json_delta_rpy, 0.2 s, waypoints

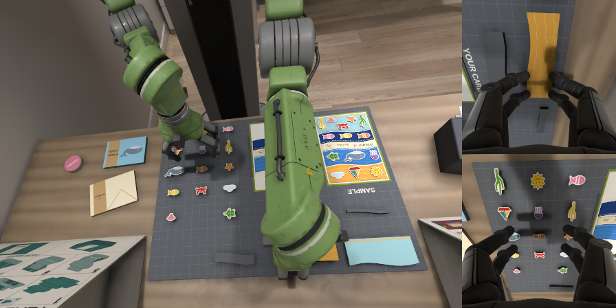R 422 -44 883, 0 0 -100, 0 100 0, 78, tips 18 -47 146, 18 47 147, -18 47 147, -18 -47 147. L 665 154 840, 0 0 -100, 100 0 0, 28, tips 19 22 146, 18 -23 146, -18 -22 146, -18 25 146. Base. Camera 730 114 1415, -47 -11 -88, 3 99 -15

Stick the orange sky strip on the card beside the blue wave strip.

{"right": {"position": {"x": -0.6, "y": 0.0, "z": 0.4}, "rotation": {"roll": 0.0, "pitch": -0.1, "yaw": 0.0}, "thumb": {"thumb_x": 0.0, "thumb_y": -0.9, "thumb_z": 0.3}, "index": {"index_x": 0.0, "index_y": 0.3, "index_z": -0.4}, "middle": {"middle_x": 0.0, "middle_y": 0.3, "middle_z": -0.4}, "ring": {"ring_x": 0.0, "ring_y": -0.3, "ring_z": -0.4}}, "left": {"position": {"x": -31.0, "y": -3.9, "z": 9.2}, "rotation": {"roll": 0.0, "pitch": 0.1, "yaw": -0.1}, "grip": 0.11, "thumb": {"thumb_x": 0.0, "thumb_y": -5.6, "thumb_z": -1.9}, "index": {"index_x": 0.0, "index_y": 10.4, "index_z": -3.0}, "middle": {"middle_x": 0.0, "middle_y": 10.4, "middle_z": -3.0}, "ring": {"ring_x": 0.0, "ring_y": -12.5, "ring_z": -3.7}}, "base": {"forward": 0.1, "left": 0.0, "turn_left": 0.0}}
